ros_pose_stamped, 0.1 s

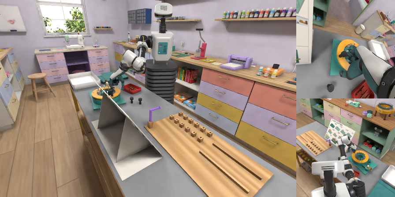R 596 -376 120, 1 9 -100, -7 -99 -9, 29, tips 15 18 124, 13 80 125, 6 44 74, -10 40 66, -21 40 59. Base. Camera 1487 -238 504, -89 7 -46, 7 100 1
pose: {position: {x: 0.5958, y: -0.3765, z: 0.1199}, orientation: {x: -0.998, y: 0.036, z: -0.002, w: 0.045}}
gripper: {position: 0.0293}
thumb: {thumb_x: 0.0152, thumb_y: 0.0175, thumb_z: 0.1242}
index: {index_x: 0.0134, index_y: 0.0798, index_z: 0.1254}
middle: {middle_x: 0.0060, middle_y: 0.0438, middle_z: 0.0741}
ring: {ring_x: -0.0100, ring_y: 0.0401, ring_z: 0.0660}
little: {little_x: -0.0213, little_y: 0.0396, little_z: 0.0593}
base: {forward: 0.0000, left: 0.0000, turn_left: 0.000}

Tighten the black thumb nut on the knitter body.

pose: {position: {x: 0.6118, y: -0.3638, z: 0.1190}, orientation: {x: -0.999, y: 0.001, z: 0.000, w: 0.045}}
gripper: {position: 0.0252}
thumb: {thumb_x: 0.0153, thumb_y: 0.0176, thumb_z: 0.1243}
index: {index_x: 0.0151, index_y: 0.0708, index_z: 0.1252}
middle: {middle_x: 0.0057, middle_y: 0.0436, middle_z: 0.0737}
ring: {ring_x: -0.0101, ring_y: 0.0398, ring_z: 0.0658}
little: {little_x: -0.0214, little_y: 0.0388, little_z: 0.0598}
base: {forward: 0.0000, left: 0.0001, turn_left: 0.001}
